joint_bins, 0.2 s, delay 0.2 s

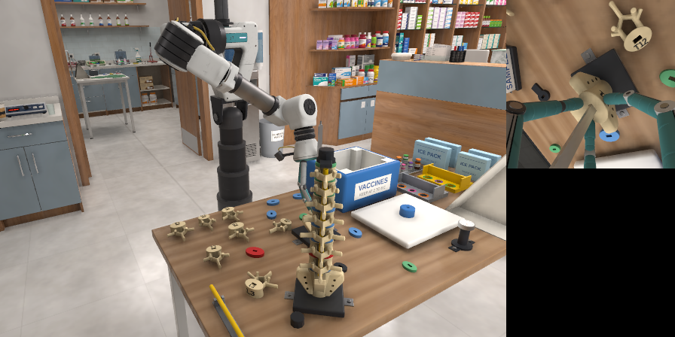R joints 92 27 -126 109 54 -61 -15, 599 -73 92, 35 -6 -93, -37 91 -20, 31, tips 0 -18 197, 24 13 199, -18 9 198. Torso joints 408. Base. Camera 1234 -706 566, -78 51 -36, 56 83 -3

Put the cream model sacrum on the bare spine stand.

129 128 129 128 129 128 127 43 128 122 129 133 131 129 123 131 129 128 128 128 128
